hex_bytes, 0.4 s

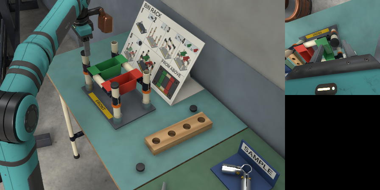R -237 767 1074, -1 100 0, -49 -1 87, 60. Camera 1798, 0 69 72, 100 0 0

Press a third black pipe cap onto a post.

94B3F47FF800800800749
